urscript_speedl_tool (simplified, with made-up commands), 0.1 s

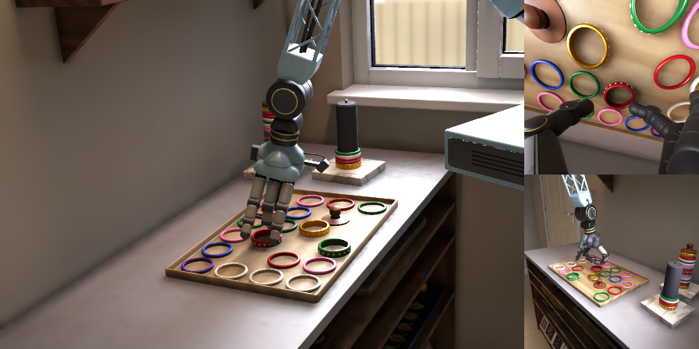R -22 605 1473, -19 97 12, -25 7 -97, 57, tips 0 -41 165, 30 124 157, 0 39 167, -30 123 158. Camera 671, -3 33 94, 100 8 0

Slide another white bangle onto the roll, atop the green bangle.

speedl(in_tool([-0.074, 0.198, 0.025, -0.17, 0.39, -0.59]), a=5)
rq_move(159)
set_thumb([0.000, 0.000, 0.000])
set_index([0.000, 0.000, 0.000])
set_middle([0.000, 0.000, 0.000])
set_ring([0.000, 0.000, 0.000])
